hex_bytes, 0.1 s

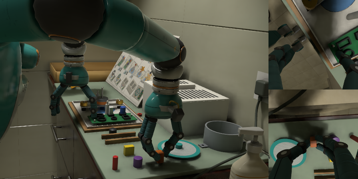R 79 319 666, 0 100 0, -93 0 -36, 9, tips 0 -13 145, 12 12 147, -12 13 146. L -167 317 905, 2 100 -1, 97 -2 -24, 110, tips 0 64 145, 12 -63 147, -12 -63 147. Base. Camera 362, 1 25 97, 100 -6 0

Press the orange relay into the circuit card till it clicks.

7887FF78F800800800FFF800800800800800800800800800800800800800800800264800800800800800800800800800800800800
